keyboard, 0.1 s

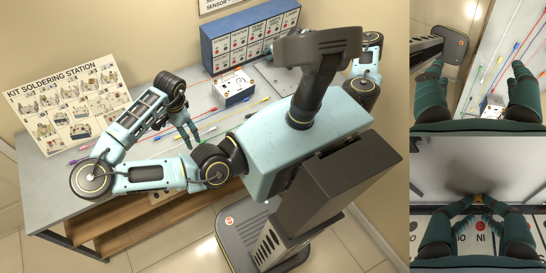R 281 933 1081, -27 83 49, -88 0 -47, 15, tips 18 -15 131, 19 16 132, -19 15 131, -19 -13 131. L -123 747 506, -1 100 0, -72 -1 69, 112, tips 19 66 131, 19 -66 131, -19 -66 131, -19 66 131. Base. Camera 963, -4 84 54, 100 5 0

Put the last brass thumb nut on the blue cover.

R> middle 0 -1 0 ring 0 2 0
